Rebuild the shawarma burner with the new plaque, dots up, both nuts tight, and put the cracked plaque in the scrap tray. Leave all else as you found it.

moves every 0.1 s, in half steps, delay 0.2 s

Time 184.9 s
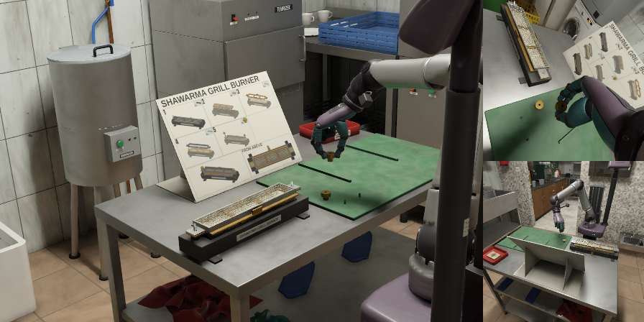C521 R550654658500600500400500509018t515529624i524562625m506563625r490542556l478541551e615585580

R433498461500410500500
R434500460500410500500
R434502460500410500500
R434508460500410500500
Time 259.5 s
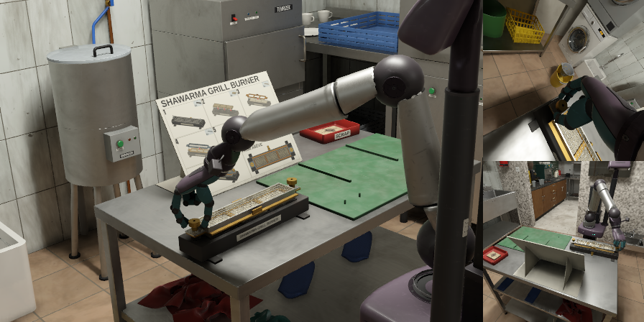C521 R466665588502600501402502517031t516524624i524570625m507570625r490540566l478539560e570581558

R500494500497360503500
R502494499497350503500
R503496501496346501500
R503496503496342501500t500504500i500496500m500495500
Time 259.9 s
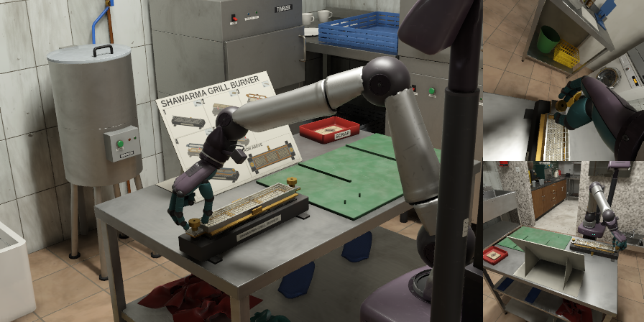C521 R466665588502600502411502455031t515524624i524570625m507570625r490540566l478539560e566586573

R503498503496342499500
R505498502497356499500t500504500i500496500m500495500
R505500502497398499500t500499500i500496500m500495500
Ri500496500m500495500
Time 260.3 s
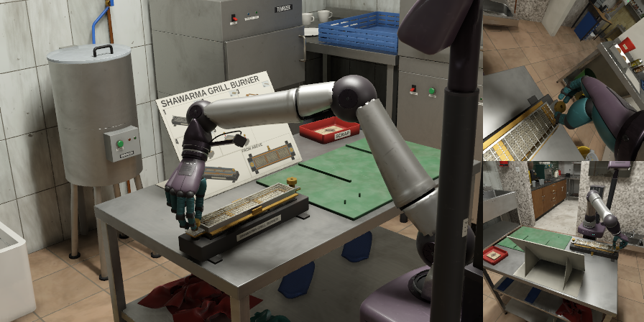C521 R465665588499600502473501404026t515526624i524567625m507566625r490540566l478539560e552599587

Ri500496500m500494500
R504500501499506498500t500502500i499500500m500499499
R503500501499550498500t500508499i499498499m499497498r500500499l501500499
R503500503500596500500t501513497i499496498m499495497r500500497l501500497
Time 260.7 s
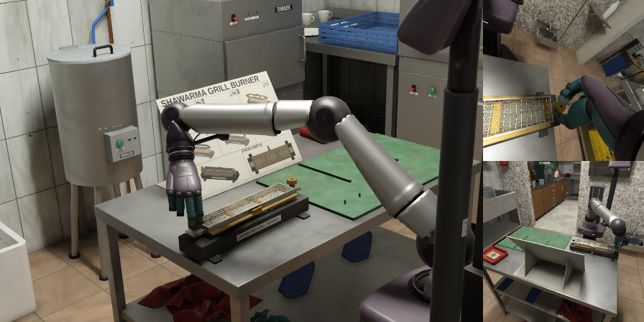C521 R466665588499600500516500401022t515525624i524563625m507562626r490540566l478539560e542609589

R503498501500628500500t501514496i500494498m500493497e600402466
R504498501500646500500i500493498m500492497r500500497l501500497
R504498501500652500500r500500497
R504498501501654502500t502513497r500500497l500500498
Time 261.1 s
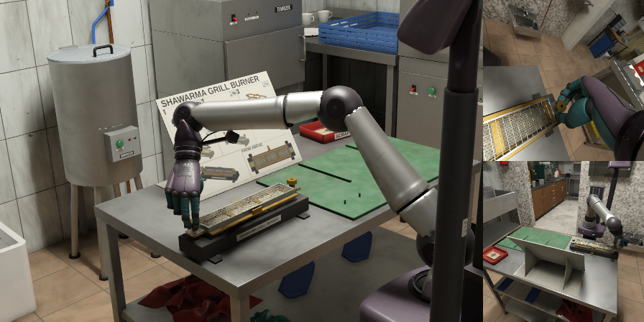C521 R465665588500600501480501402019t515528624i523563625m506562625r490540564l479539557e550601588

R505498502499654503500r500500497l500500498
R505498502499648504500
R507498502499636504500t503513497r500501497l500501498
R506498500501622504500
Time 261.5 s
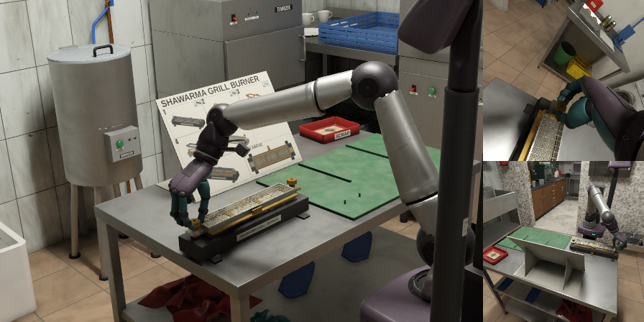C521 R465665588502600501416502446018t514528624i524561624m506561625r490540560l479540555e565587575

R506498500501612504500
R504498499501606502500i498493498m500491497r499501498l500501498
R503498497501604502500
R503498497501606502500
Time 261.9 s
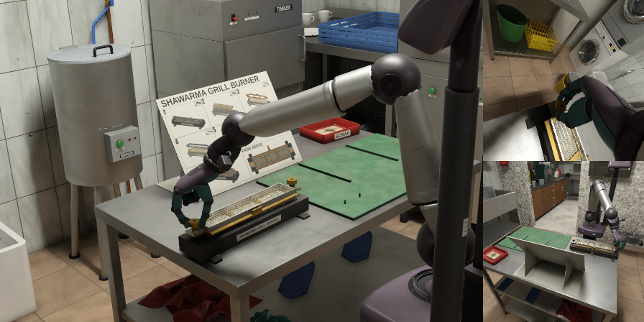C521 R466665589501600500401501512018t515529624i524563625m506562625r490541558l479540553e570581560

R503498497503612501500r500502499
R504498499503620501500
R502498499503630501500e424540413
R502496499504640501500
